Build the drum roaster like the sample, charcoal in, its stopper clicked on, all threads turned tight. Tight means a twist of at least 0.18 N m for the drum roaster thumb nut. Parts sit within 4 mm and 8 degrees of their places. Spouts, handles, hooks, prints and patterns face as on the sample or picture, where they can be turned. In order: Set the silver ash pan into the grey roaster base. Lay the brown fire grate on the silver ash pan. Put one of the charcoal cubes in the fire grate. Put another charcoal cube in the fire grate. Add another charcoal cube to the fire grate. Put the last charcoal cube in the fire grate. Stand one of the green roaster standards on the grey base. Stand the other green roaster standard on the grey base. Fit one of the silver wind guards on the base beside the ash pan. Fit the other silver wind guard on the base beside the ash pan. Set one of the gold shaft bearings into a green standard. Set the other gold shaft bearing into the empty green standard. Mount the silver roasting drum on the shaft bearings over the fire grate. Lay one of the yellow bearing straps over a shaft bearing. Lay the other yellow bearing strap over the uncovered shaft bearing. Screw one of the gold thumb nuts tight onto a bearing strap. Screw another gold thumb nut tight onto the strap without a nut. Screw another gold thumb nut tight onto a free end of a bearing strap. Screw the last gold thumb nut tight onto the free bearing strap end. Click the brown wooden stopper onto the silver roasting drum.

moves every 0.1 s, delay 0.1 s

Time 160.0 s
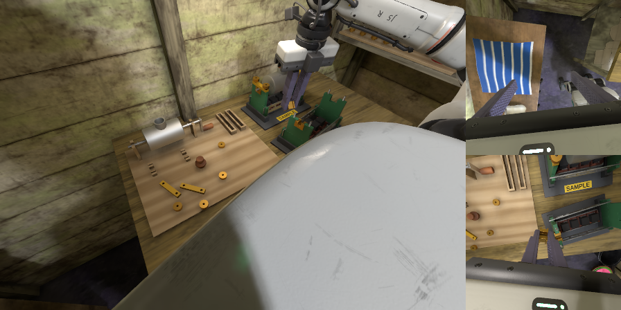C550 R543589371497599511596500527019e604538324 L360565231500600500570500572128e398499166 E454550

R535496521515491505500e527507459 Le499500500
R536500523515491506500e524507456
R536503524515490507500e521509455
R536503524515490507500e516511459
R537503525515491507500e511515464
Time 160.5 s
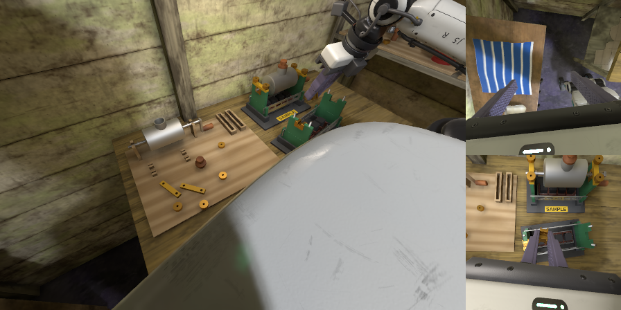C550 R563588383481591537590501544019e618542301 L360566231500600500570500572128e398499166 E454550

R537502525514491508500e507519470
R537503524514490508500e503521478
R537504524514490508500e500523485
R536507525514491509500e496527495
R534512523513491509500e493528503
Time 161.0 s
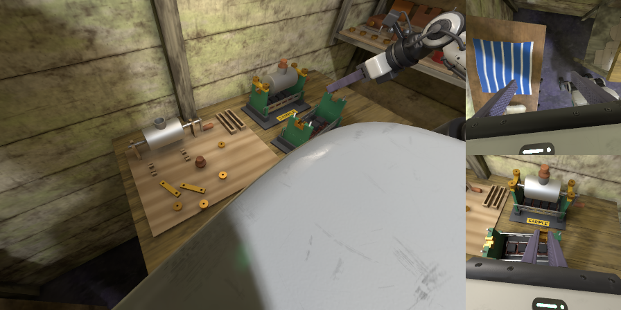C550 R583590397460574554580501559019e621552287 L360565231500600500570500572128e398500166 E454550

R524519516509494506500
R513520509505497503500
R505513503
hold
hold
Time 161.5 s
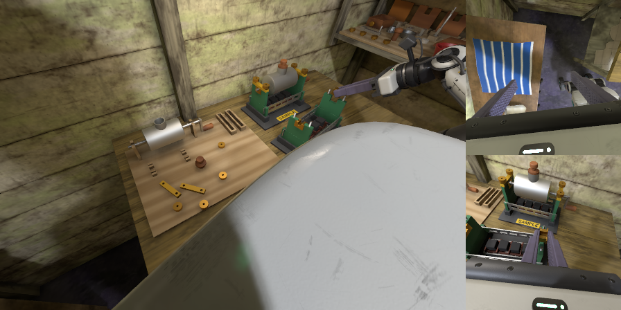C550 R593598403449564558576500565019e618562289 L360566231500600500570500572128e398500166 E454550

hold
hold
R500500500
R500503501
R500505501500499500500
R499505500
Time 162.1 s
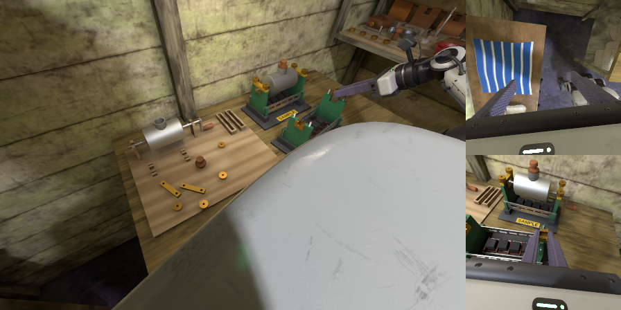C550 R593599403450564558575500566019e618562289 L360566231500600500570500572128e398500166 E454550

R500505499
R500504500
R500504500
R500505500
R500505500
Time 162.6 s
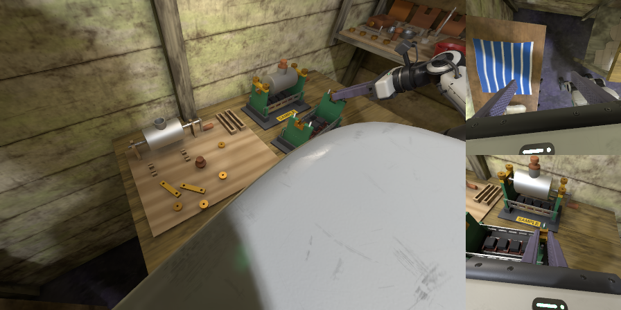C550 R592602403449564558575500566019e618563289 L360566231500600500570500572128e398500166 E454550

R500505500
R500505500
R500504500
R500504500
R500505500
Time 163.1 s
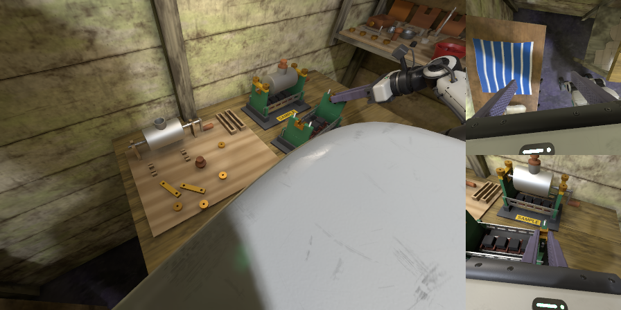C550 R592604403449564558575500566019e618564289 L360566231500600500570500572128e398500166 E454550

R500504500
hold
hold
R500500500499500500511
hold
hold
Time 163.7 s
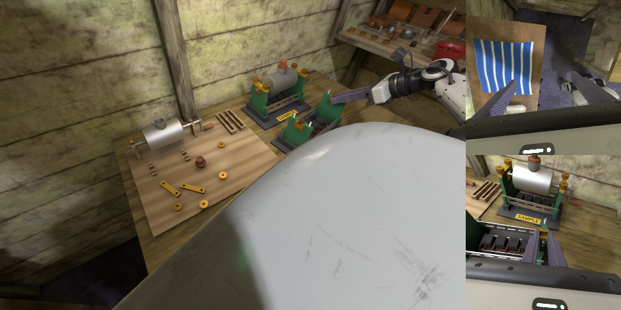C550 R592606403449564557575500566019e618564290 L360566231500600500570500572128e398500166 E454550

hold
R500498500
R500486500e501498499
R500471500e502494500
R500458500
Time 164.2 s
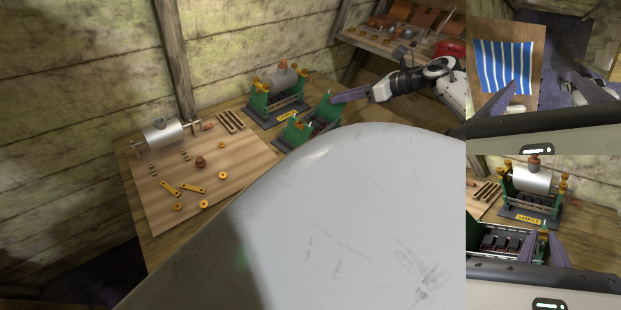C550 R592603403449564557575501566030e618563290 L360565231500600500570500572128e398500166 E454550

R497451499500499499540
R482457496498495498540
R465470492496491496540
R452486490495488495540e498487516
R447498489495486494538e495491521
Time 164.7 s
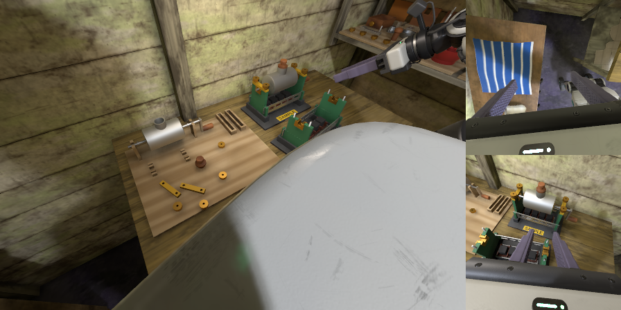C550 R585581401448568552570500571055e620554293 L360565231500600500570500572128e398499166 E454550

R446505488495486493500e494491522
R446508488495486493500e493488523
R446509488495486493500e490489527
R447509488495485493500
R448510488496485492500
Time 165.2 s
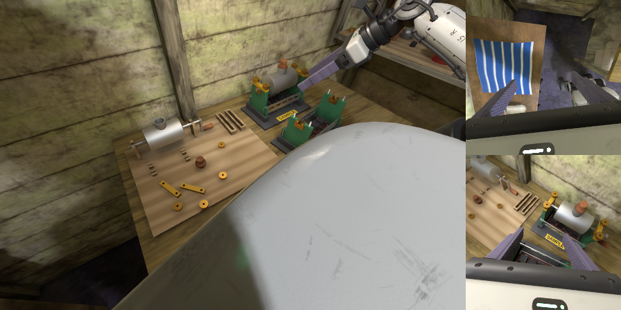C550 R555583395447579531550500587093e616548305 L360565231500600500570500572128e398499166 E454550

R448509488497486492500
R447509489497486492500
R448509489498486492500
R448509489498486492500
R449508489498486492500
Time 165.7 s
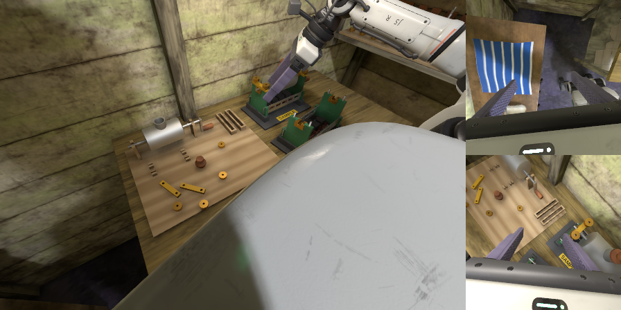C550 R526589389454588512524500597093e605541324 L360565231500600500570500572128e398499166 E454550

R449508490499486492500
R449508490500486492500
R449509490500486491500e452489528
R448509491501486491500e446486526
R449507491502486492500
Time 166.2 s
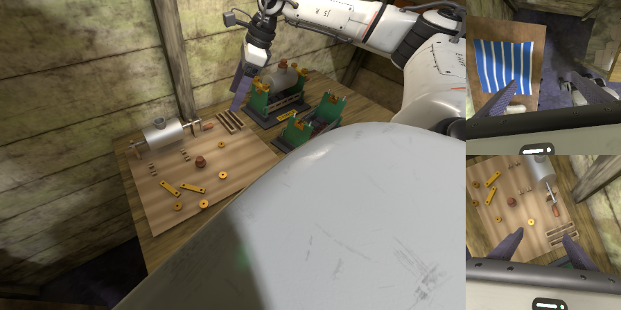C550 R498594383468595499497501600093e582535342 L360565231500600500570500572128e398499166 E454550

R449508490502486492500
R449509491502486492500
R449509492502486492500
R449508492503486492500
R449508491504486492500
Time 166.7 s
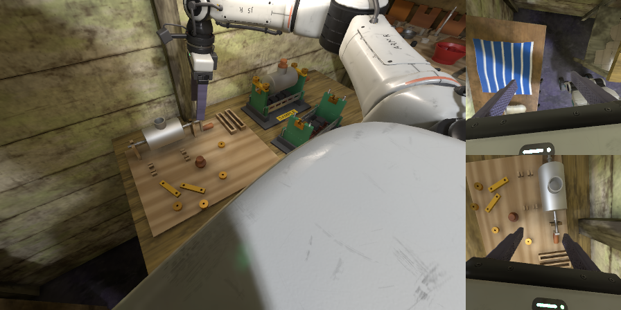C550 R470598378485599495471501596093e548531350 L360565231500600500570500572128e398499166 E454550

R449511492504487493500
R453515493504488493500
R467519495503491495500
R481519498503495498500
R493512501502498500500
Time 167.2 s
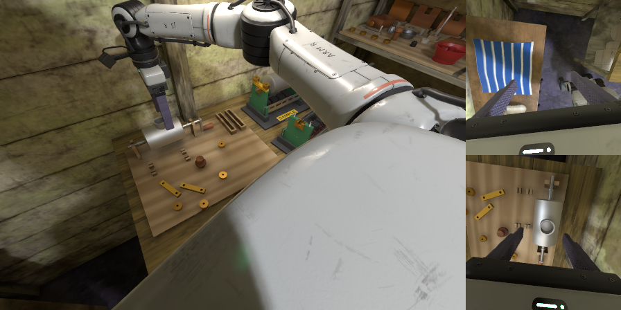C550 R446605374500600498450501586093e514534343 L360565231500600500570500572128e398499166 E454550

R498504500
hold
hold
hold
R500509501
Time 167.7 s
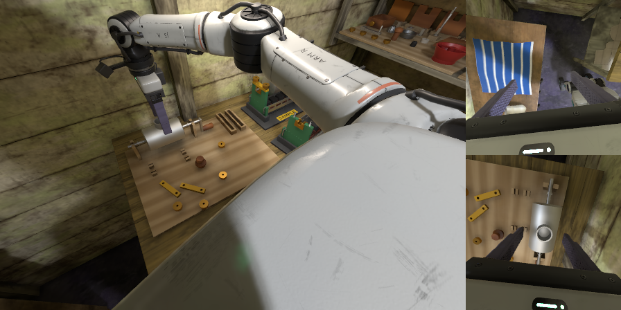C550 R443609374500600500448500585093e511536342 L360565231500600500570500572128e398499166 E454550

R500519501
R500525501
R500526500
R500525500
R500521500
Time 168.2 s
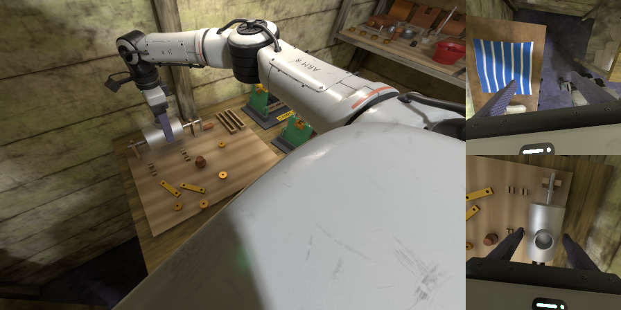C550 R443620374500600500448500585093e510540342 L360565231500600500570500572128e398499166 E454550

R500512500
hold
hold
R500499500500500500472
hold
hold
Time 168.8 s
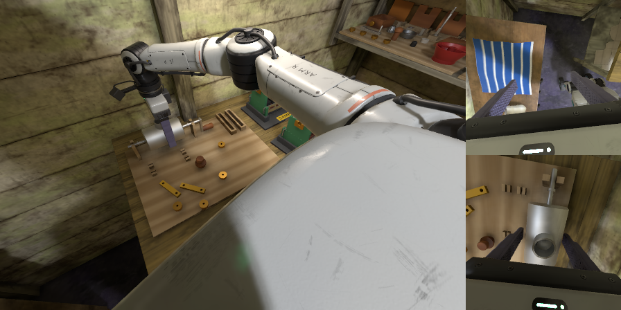C550 R444624374500600500448500585093e510543341 L360565231500600500570500572128e398499166 E454550

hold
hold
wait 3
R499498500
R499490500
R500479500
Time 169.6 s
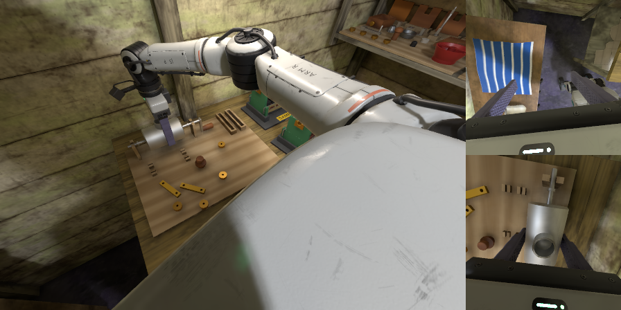C550 R443624374500600500448500585076e510543341 L360565231500600500570500572128e398499166 E454550

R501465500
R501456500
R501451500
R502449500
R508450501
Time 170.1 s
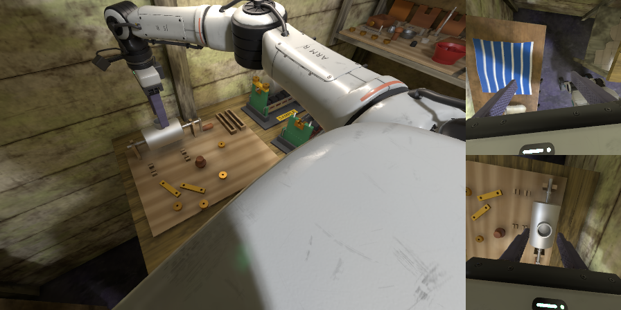C550 R444602374500600500448500585065e512534342 L360565231500600500570500572128e398499166 E454550

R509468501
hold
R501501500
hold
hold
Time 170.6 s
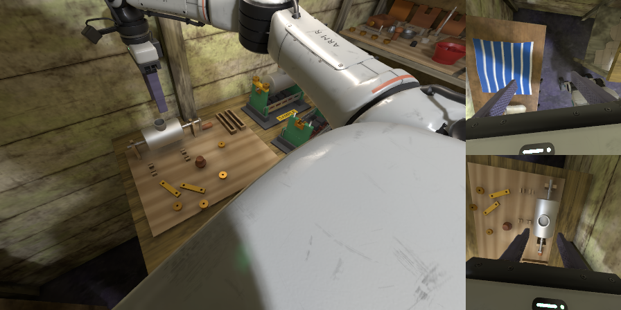C550 R446591374500600500448500585065e514527343 L360565231500600500570500572128e398499166 E454550

R499511499502500501529
R497523497504500502500
R496531497504500503500
R496533497504500503500
R496533498504500503500
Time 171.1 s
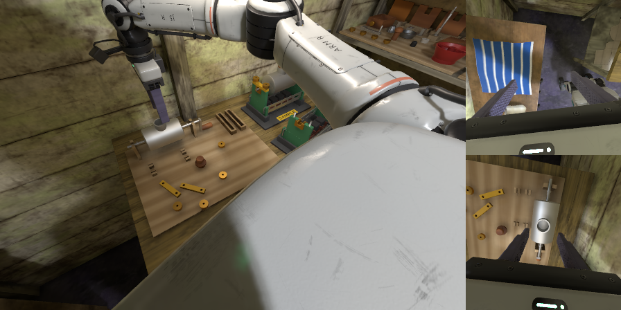C550 R445601374497600505448494585078e517531344 L360565231500600500570500572128e398499166 E454550

R496531499503500502500
R497529500
R498527501501499501500
R499526503
R499526503
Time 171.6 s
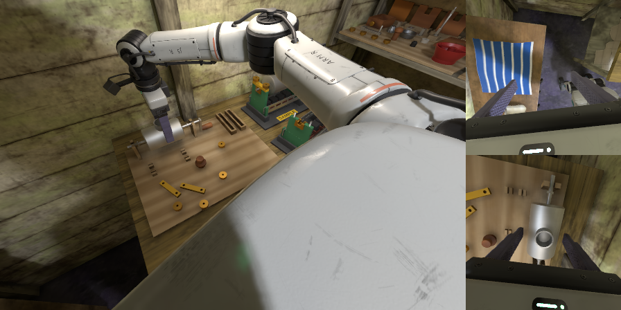C550 R443617373494599510448489585094e518538345 L360565231500600500570500572128e398499166 E454550

R498524502
R499520502
R499511501
hold
hold
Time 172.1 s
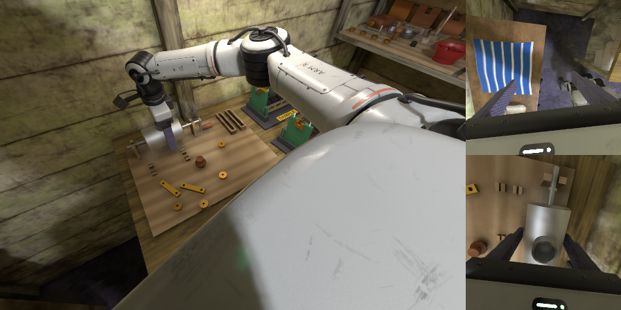C550 R443627374494599509448489585094e516544344 L360565231500600500570500572128e398499166 E454550

R500500500500501500470
hold
R500500500500500500500
hold
hold
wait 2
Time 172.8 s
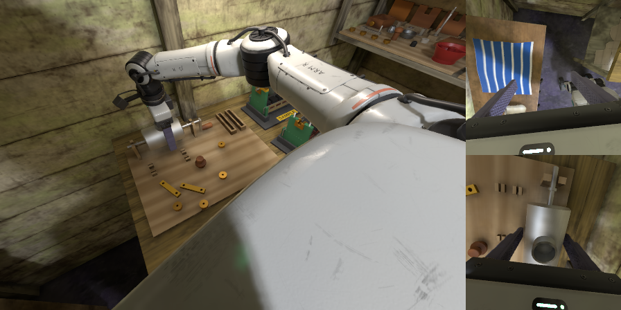C550 R443627374494599510448489585092e516544344 L360565231500600500570500572128e398499166 E454550

hold
hold
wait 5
R500490500
R500479500
R499464500
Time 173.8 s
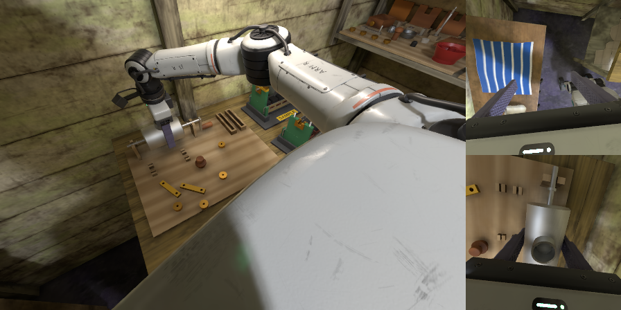C550 R443624374494599509448489585076e517543344 L360565231500600500570500572128e398499166 E454550

R500454500
R501448500
R502447500
R508448500
R518452501499499499500
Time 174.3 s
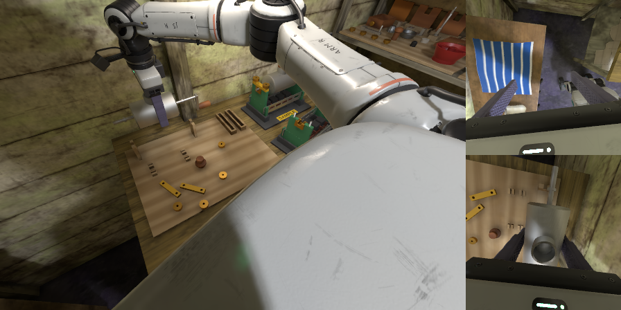C550 R443599375494599510448489585076e519532345 L360565231500600500570500572128e398499166 E454550

R531460503
R541470504499498499500e539485507
R548480505499498499500e544490507
R551488505499498499500e548496505
R553494505498498499500e547501503
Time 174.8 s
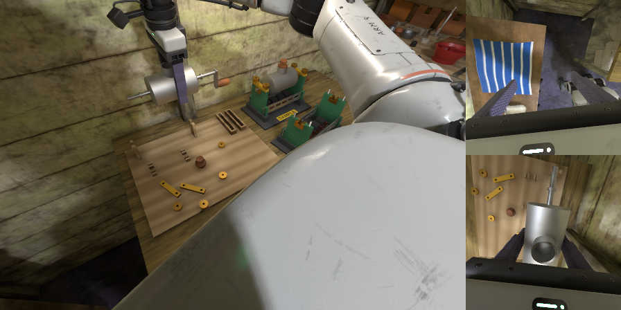C550 R463582376494599508446490583076e536523348 L360565231500600500570500572128e398499166 E454550

R553498505e547503500
R553499505499498498500
R553500505499498498500
R553500505498498499500
R553500505498498499500
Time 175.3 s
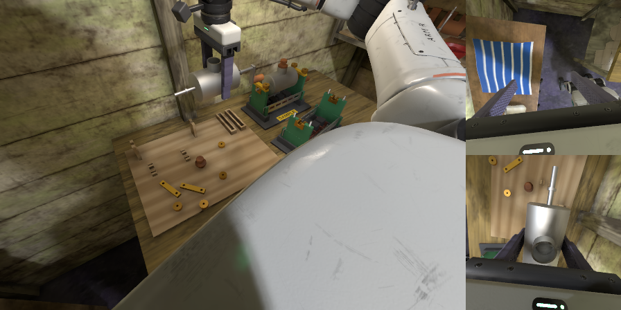C550 R493581379495600506443492582076e562525348 L360565231500600500570500572128e398499166 E454550

R553499505499498498500
R552499505
R552499505499499499500
R553500505498498499500
R553500505499498498500
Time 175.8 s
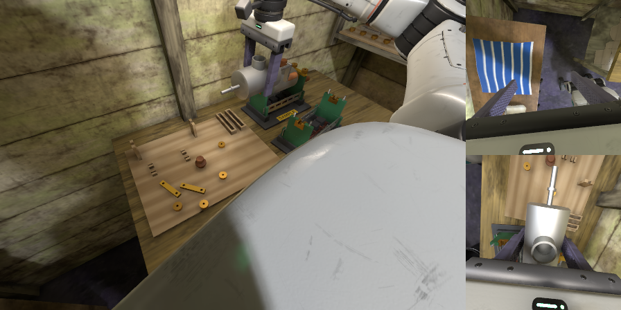C550 R522581382496600504440495580076e583532341 L360565231500600500570500572128e398499166 E454550

R552499505499498498500
R552499505499498498500
R553501505
R552505505499499499500
R551510505499498499500
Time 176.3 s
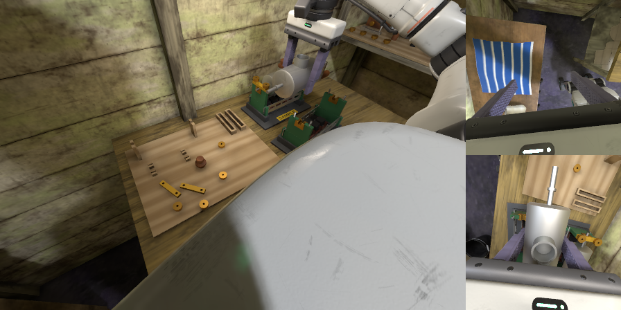C550 R551582384498600502437497578076e598538331 L360565231500600500570500572128e398499166 E454550

R548518505499498498500
R543527504e513512484
R533536503500499499500e512513485
R522541503500499499500
R513536501
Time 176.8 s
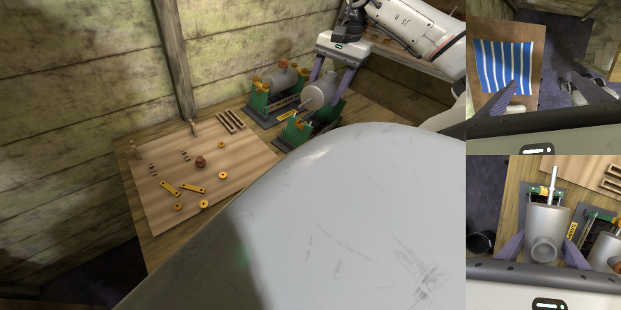C550 R573596387499600500434500575076e606544322 L360565231500600500570500572128e398499166 E454550

R505526500
R500513500
R499503500
hold
hold
hold
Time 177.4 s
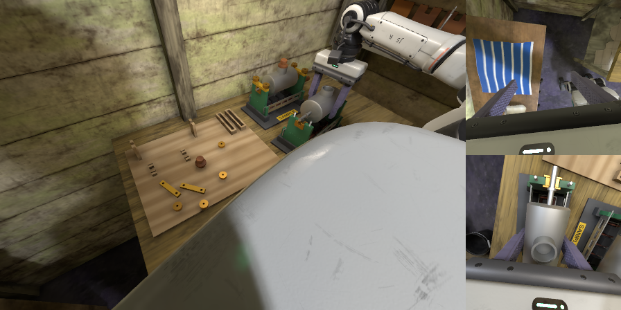C550 R575606387500600500434500575076e608545319 L360565231500600500570500572128e398499166 E454550

R500500500
R500502500
R500504500
R500504500
R500504500
R500503500
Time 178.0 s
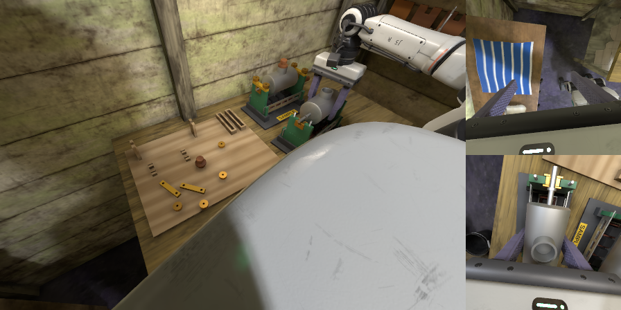C550 R575608387500600500434500575076e608545319 L360565231500600500570500572128e398499166 E454550

R500503500
R500504500
R500504500
R500504500
hold
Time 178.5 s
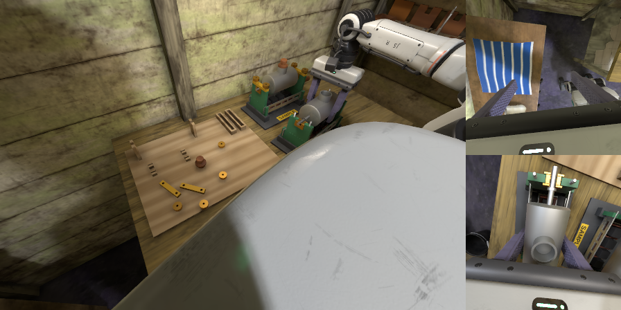C550 R575611387500600500434500575076e608545319 L360565231500600500570500572128e398499166 E454550

R500501500
hold
hold
R500500500500499500510
hold
hold
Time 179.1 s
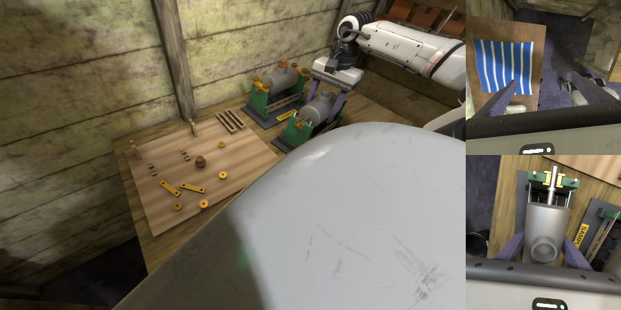C550 R575611387500600500434500575076e608545319 L360565231500600500570500572128e398499166 E454550

hold
hold
hold
R500493500
R500479500
R500464500
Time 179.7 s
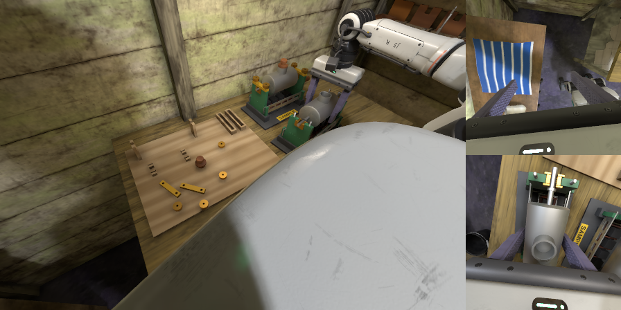C550 R575609387500600500434500575086e608544319 L360565231500600500570500572128e398499166 E454550

R500453500e496499505
R492454495500499500503e495500506
R479464488500497500500
R467480481500495500500
R458497475499494500500
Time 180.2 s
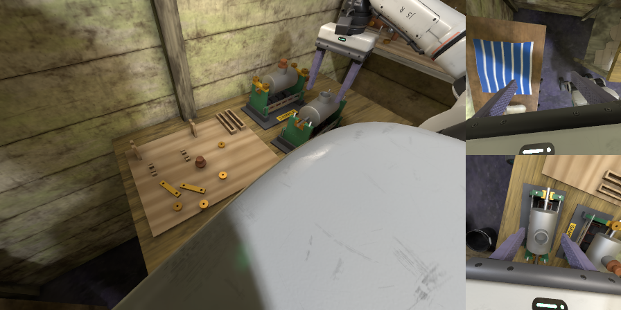C550 R569588384500600501432499573086e606544322 L360565231500600500570500572128e398499166 E454550

R454507473499493500500
R453511473499493500500
R453512473499493500500
R453512473499493501500
R453512473500493501500
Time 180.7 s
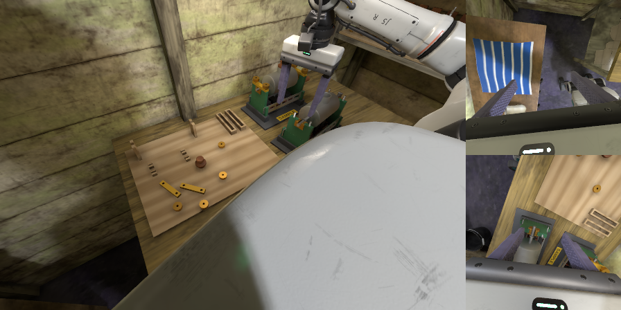C550 R544592369501600500423500563089e603541325 L360565231500600500570500572128e398499166 E454550

R453513473500492501500
R453512473499492501500
R453512473499493501500
R453512473499493501500e470489521
R454511473500493501500e465488521
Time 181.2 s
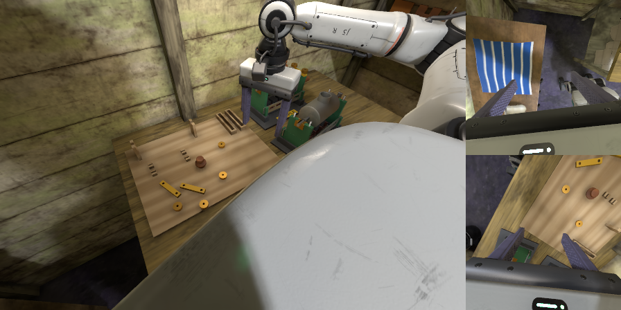C550 R519599355500600500415500552089e593537335 L360565231500600500570500572128e398500166 E454550

R454511473500493501500e463487520
R454511474500493501500
R454512474500493501500
R454515474499493500500
R455518475499493500500
